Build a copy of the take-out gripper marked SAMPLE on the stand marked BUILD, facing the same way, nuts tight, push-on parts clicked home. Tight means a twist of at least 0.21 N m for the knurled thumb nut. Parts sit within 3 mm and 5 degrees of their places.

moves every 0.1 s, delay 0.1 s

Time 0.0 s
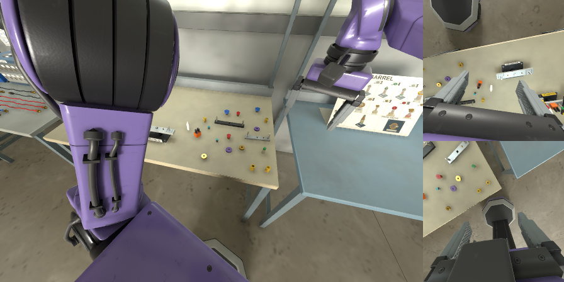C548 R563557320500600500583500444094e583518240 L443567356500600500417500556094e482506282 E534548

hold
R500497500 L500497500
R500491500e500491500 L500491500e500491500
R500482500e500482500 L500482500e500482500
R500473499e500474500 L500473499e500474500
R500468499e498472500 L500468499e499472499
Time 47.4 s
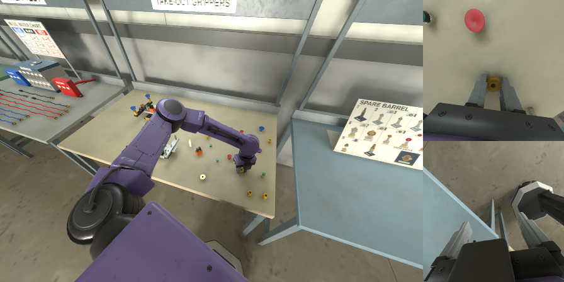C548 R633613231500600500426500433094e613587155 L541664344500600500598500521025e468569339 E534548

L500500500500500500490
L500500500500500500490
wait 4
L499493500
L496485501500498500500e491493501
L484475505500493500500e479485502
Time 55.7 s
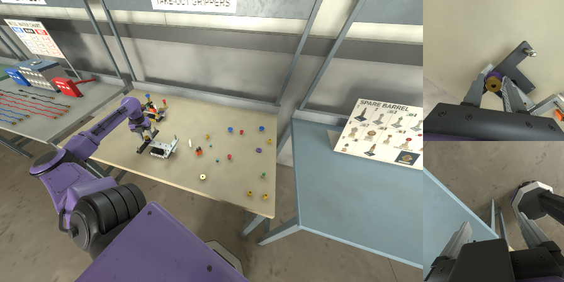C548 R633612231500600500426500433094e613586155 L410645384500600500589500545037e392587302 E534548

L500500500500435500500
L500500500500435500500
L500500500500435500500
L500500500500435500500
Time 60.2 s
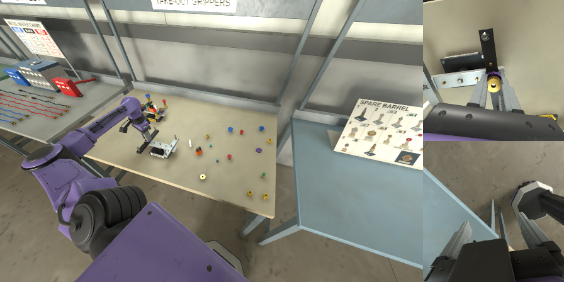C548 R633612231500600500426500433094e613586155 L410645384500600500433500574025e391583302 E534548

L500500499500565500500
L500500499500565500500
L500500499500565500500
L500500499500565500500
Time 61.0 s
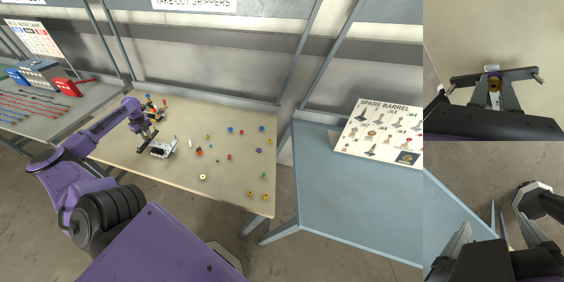C548 R633612231500600500426500433094e613586155 L410645384500600500575500566025e392587302 E534548

L500500500500565500500e501507498
L500500500500561500500
L500500500500543500500
L500500500500523500500
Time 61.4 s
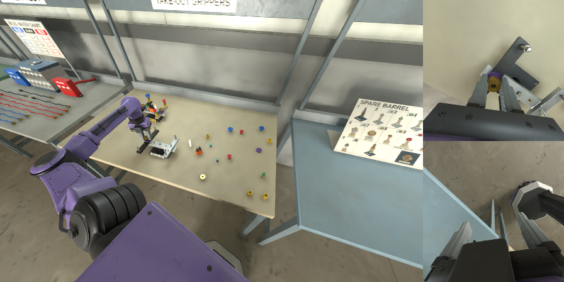C548 R633612231500600500426500433094e613586155 L410645384500600500600500496025e392588302 E534548

hold
hold
hold
L500500500500500500512
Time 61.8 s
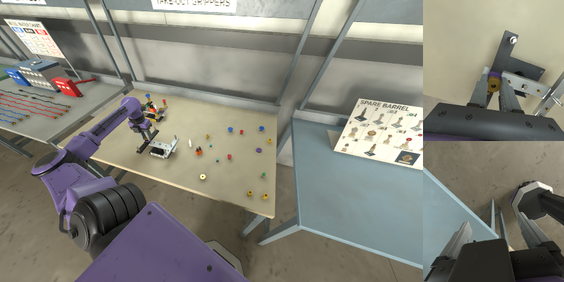C548 R633612231500600500426500433094e613586155 L410645384500600500599500484025e392588302 E534548

hold
hold
hold
L500500499500496500500
L500500499500478500500
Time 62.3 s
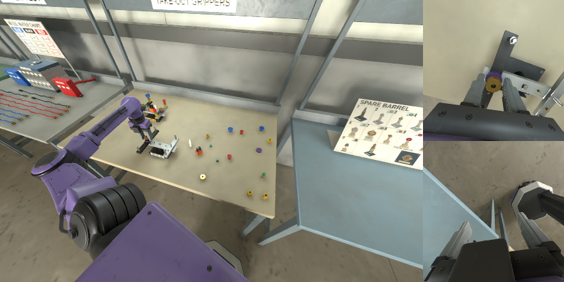C548 R633612231500600500426500433094e613586155 L410645384500600500599500484037e392588302 E534548

L500500500500457500500e499497499
L500499500500442500500
L500499500500436500500
L500500500500435500500
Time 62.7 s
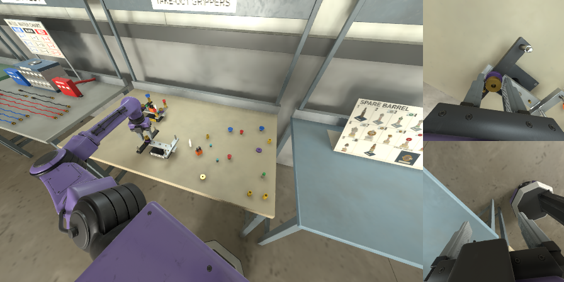C548 R633612231500600500426500433094e613586155 L410645384500600500594500534037e392587302 E534548

L500500500500435500500e500497502
L500500500500435500500
L500500500500435500500
L500500500500435501500
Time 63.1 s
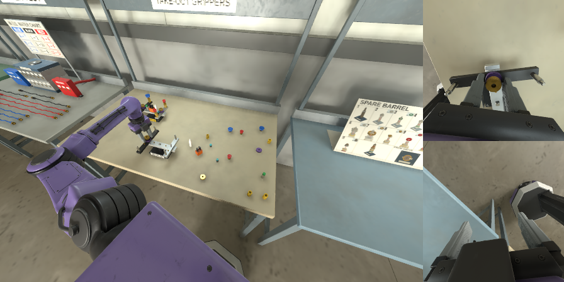C548 R633612231500600500426500433094e613586155 L410645384500600500542500591037e391586302 E534548

L500499500500435500500
L500499500500436500500
L500500500500436500500
L500500500500435500500
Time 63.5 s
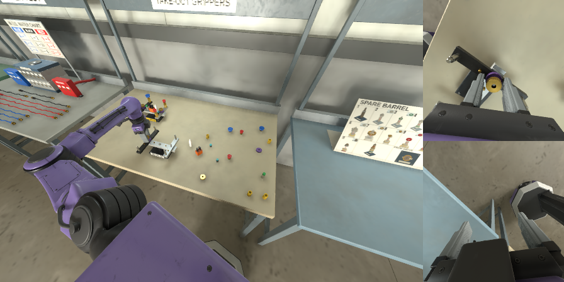C548 R633612231500600500426500433094e613586155 L410645384500600500466500594037e391583302 E534548

L500500500500435500500e500498501
L500500500500435500500
L500500500500435500500
L500500500500435500500
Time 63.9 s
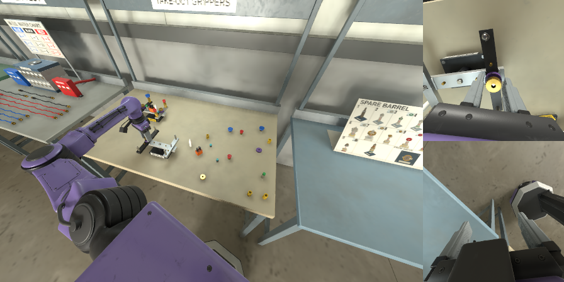C548 R633612231500600500426500433094e613586155 L410645384500600500410500543037e391582302 E534548

L500500500500435500500
L500500500500435500500
L500500500500435500500
L501499500500435500500
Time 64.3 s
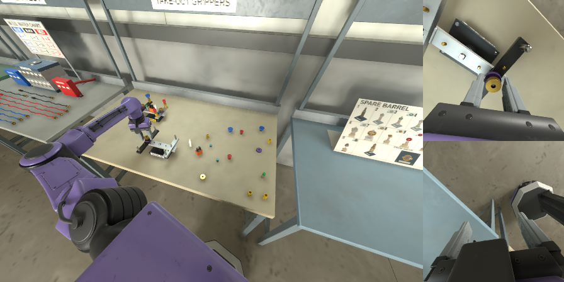C548 R633612231500600500426500433094e613586155 L410645384500600500406500466037e391581303 E534548

L500500499500435500500
L500499500500435500500
L500500500500439500500
L500500500501457500500
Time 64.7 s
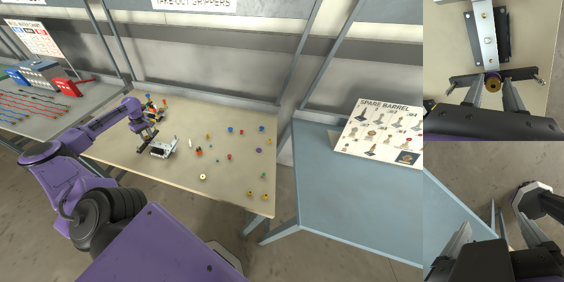C548 R633612231500600500426500433094e613586155 L410645384500600500458500409037e391579303 E534548

hold
L500500500500493500500
L500500500500499500463
hold
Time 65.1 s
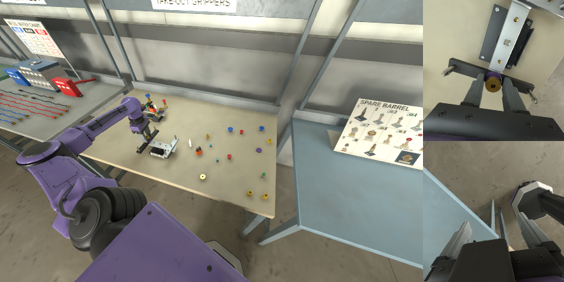C548 R633612231500600500426500433094e613586155 L411645384500600500485500401037e391579303 E534548

hold
hold
L500500499500504500500
L500500499500522500500
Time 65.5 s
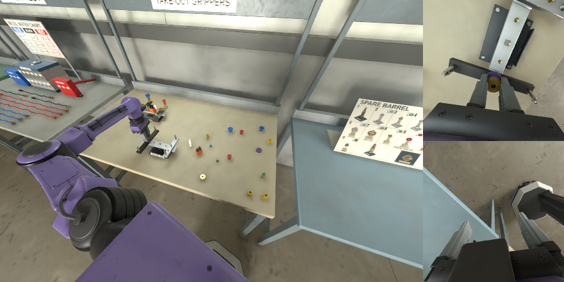C548 R633612231500600500426500433094e613586155 L411645384500600500484500401025e391579303 E534548

L500500499500543500500e500505499
L500500500500558500500
L500500500500563500500
L500500500500564500500
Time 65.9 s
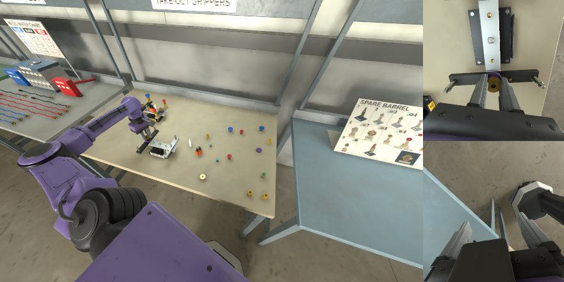C548 R633612231500600500426500433094e613586155 L410645384500600500432500427025e391581303 E534548

L500500500500564500500
L500500500500565500500
L500500500500565500500
L500500500500565500500
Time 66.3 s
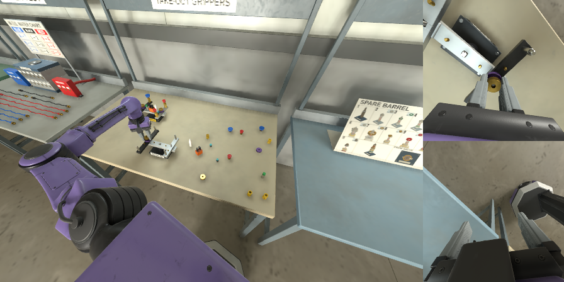C548 R633612231500600500426500433094e613586155 L410645384500600500400500496025e391581302 E534548

L500500500500565500500e501506500
L500500500500565500500
L500500500500565500500
L500500500500564500500
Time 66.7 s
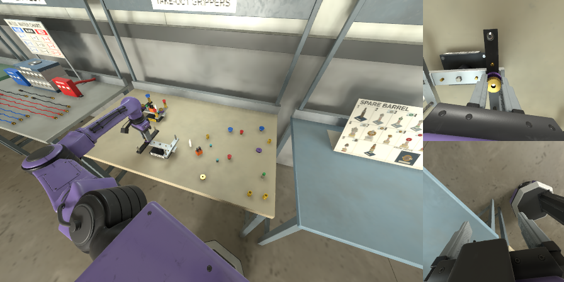C548 R633612231500600500426500433094e613586155 L410645384500600500427500568025e391583302 E534548

L500500500500564500500
L500500500500565500500
L500500499500565500500e501506501
L500500499500565500500
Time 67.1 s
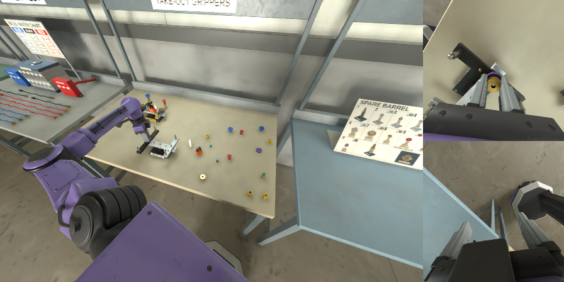C548 R633612231500600500426500433094e613586155 L410645384500600500496500600025e391584302 E534548

L501500499500565500500
L501500499500565500500
L501500499500565500500e501506500
L501500499500564500500
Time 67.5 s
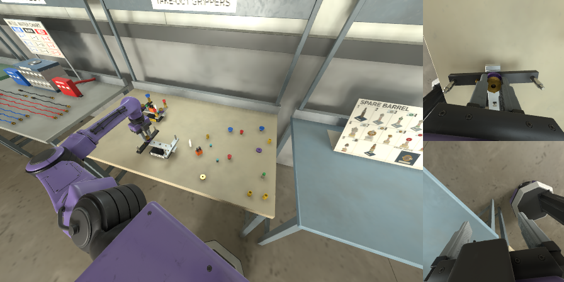C548 R634612231500600500426500433094e613586155 L411645384500600500568500574025e392586302 E534548

L501500499500564500500
L500500499500565500500e502507501
L500500499500562500500
L500500499500543500500
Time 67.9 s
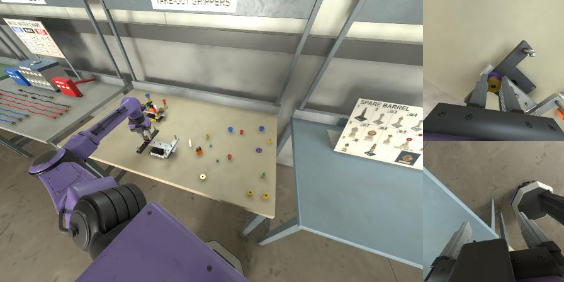C548 R633612231500600500426500433094e613586155 L410645384500600500600500506025e392588302 E534548

L500500499500522500500
hold
hold
hold
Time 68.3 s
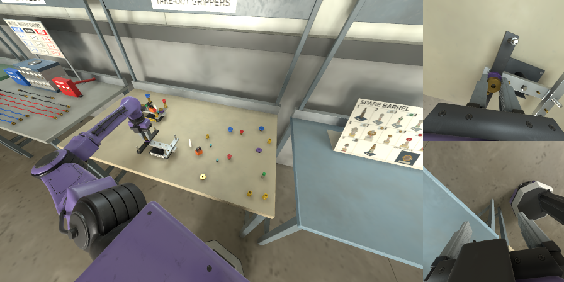C548 R633612231500600500426500433094e613586155 L410645384500600500599500486025e392589302 E534548

L500500499500500500512
hold
hold
hold
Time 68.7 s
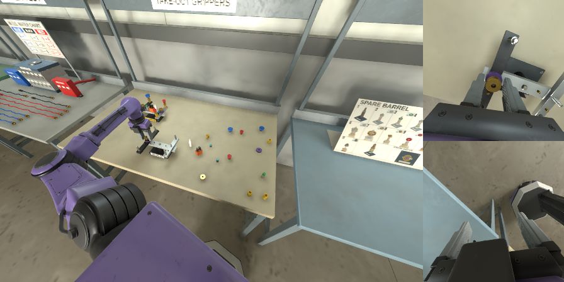C548 R633612231500600500426500433094e613586155 L410645384500600500599500486037e392589302 E534548

L500500500500496500500
L500500500500478500500
L500500500500457501500
L500500500500442501500e499495500
